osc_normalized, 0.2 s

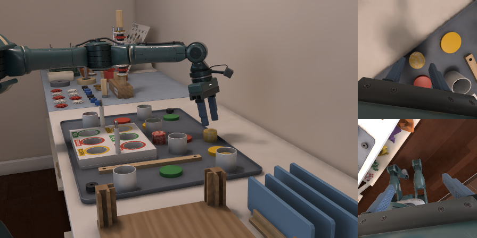R 269 -175 296, -1 0 -100, 0 -100 0, 110. L 608 490 74, 20 -6 -98, -26 -97 0, 55. Base. Camera 860 -734 448, -26 92 -29, 96 27 -2

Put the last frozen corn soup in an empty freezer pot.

[0.000, 0.000, 0.000, 0.000, 0.000, 0.000, -1.00, -0.001, 0.001, -0.082, 0.000, 0.000, 0.000, 0.00, 0.000, 0.000, 0.000]
